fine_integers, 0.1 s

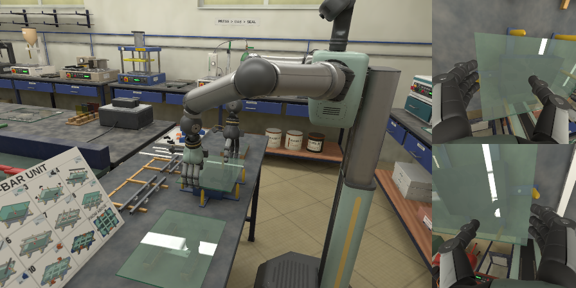R 439 101 962, -1 25 -97, 3 -97 -25, 90, tips 0 -55 145, 23 53 147, 0 53 147, -23 53 147. L 511 318 962, 1 -25 -97, 4 -97 25, 90, tips 0 55 145, 23 -53 147, 0 -53 147, -23 -53 146. Base. Camera 162 1193 1456, 28 -89 -36, -95 -31 3
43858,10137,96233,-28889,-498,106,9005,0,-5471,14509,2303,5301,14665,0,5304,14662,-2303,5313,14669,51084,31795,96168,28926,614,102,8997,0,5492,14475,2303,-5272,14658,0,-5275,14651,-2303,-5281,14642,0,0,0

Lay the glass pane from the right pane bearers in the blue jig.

43793,10504,95952,-28763,-642,-16,7513,0,-5476,14531,2303,4494,14728,0,4598,14686,-2303,4520,14665,50797,31178,95757,28841,616,95,7518,0,5505,14467,2303,-4653,14689,0,-4552,14671,-2303,-4406,14668,-5,-1,4
